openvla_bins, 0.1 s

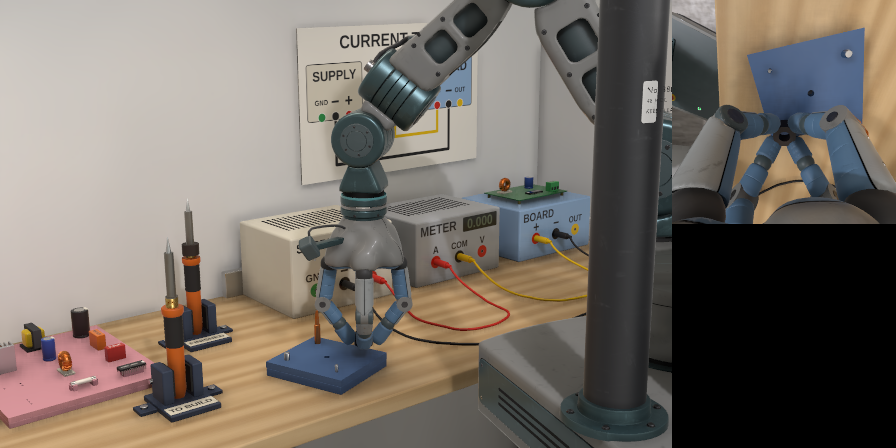R 38 143 1208, 1 97 24, 2 -24 97, 18, tips 0 -19 157, 20 0 158, 0 18 157, -18 0 158. Base. Camera 477, -2 -97 -23

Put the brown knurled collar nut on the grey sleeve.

124 121 124 130 121 137 4 128 128 128 128 128 128 128 128 128 128 128 128 128 128 128
